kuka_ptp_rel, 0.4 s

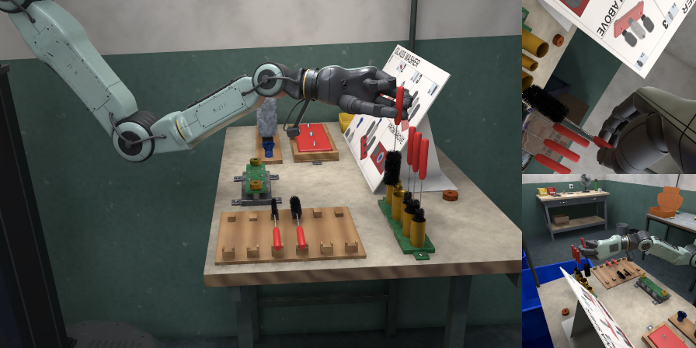R joints 7 29 90 -17 -33 -70, 855 -180 1083, 59 -80 -10, 81 59 4, 8, tips 19 42 148, 30 69 149, 8 69 149, -14 52 67. Torso joints 613. Base. Camera 713 -1136 1349, -11 92 -38, 99 10 -5

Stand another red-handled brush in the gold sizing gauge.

PTP_REL {A1 -1.29, A2 0.68, A3 -4.72, A4 -5.30, A5 6.18, A6 1.09}
GRIP(0.0)
